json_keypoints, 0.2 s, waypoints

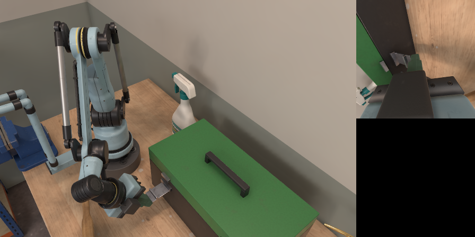R 237 -28 81, 0 61 -79, 0 -79 -61, 0. Camera 640 -220 771, -60 44 -67, 60 80 0
{"arm": {"points": [237.7, -101.4, 175.4, 237.3, -19.9, 86.8, 237.3, -35.6, 74.5]}}

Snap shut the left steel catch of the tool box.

{"arm": {"points": [237.7, -100.7, 203.2, 237.5, -18.7, 115.0, 237.4, -34.4, 102.6]}}
